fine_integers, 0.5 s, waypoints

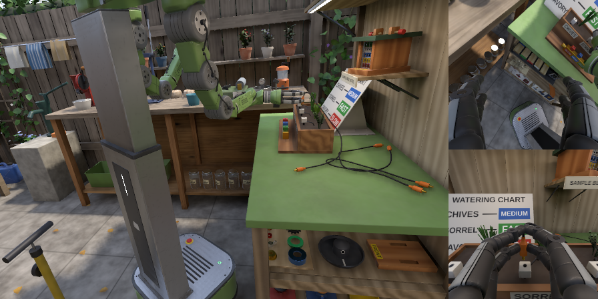R 643 -312 188, 52 -85 -3, -85 -52 2, 0, tips 19 -3 146, 18 6 148, -18 12 146, -18 -12 146. L 550 223 228, 37 -47 -80, -39 -86 32, 126, tips 18 74 147, 18 -74 147, -18 -74 147, -18 74 147. Base. Camera -488 -891 451, 65 66 -38, 68 -72 -9
64306,-31207,18830,16354,-8977,15596,0,1865,-265,14570,1842,590,14757,-1842,1162,14555,-1842,-1189,14584,55015,22298,22813,26051,-4287,6447,12610,1842,7399,14658,1842,-7407,14654,-1842,-7407,14654,-1842,7406,14654,0,0,0

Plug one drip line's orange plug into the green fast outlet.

64000,-31114,16882,15993,-8805,15871,0,1849,2725,12396,1842,-3869,11091,-1842,-3060,11608,-1842,3084,11612,55018,22300,22807,26058,-4290,6444,12610,1842,7401,14657,1842,-7408,14653,-1842,-7408,14653,-1842,7409,14653,-5,1,1
